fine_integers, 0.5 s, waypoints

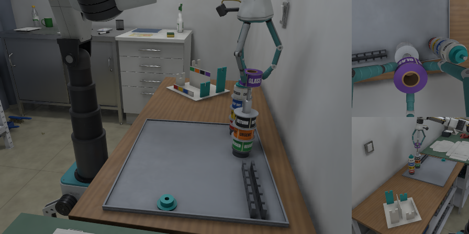R 695 -349 263, 7 10 -99, 57 81 12, 52, tips 0 -32 199, 27 15 199, -29 17 199. Base. Camera 604 -1086 466, -14 90 -42, 99 16 1
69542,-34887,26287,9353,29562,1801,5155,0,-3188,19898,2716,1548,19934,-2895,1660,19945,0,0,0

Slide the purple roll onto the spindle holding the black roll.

69542,-34887,21287,9287,29583,1778,3686,0,-2027,19653,1119,591,19534,-1300,700,19544,-7,3,-1
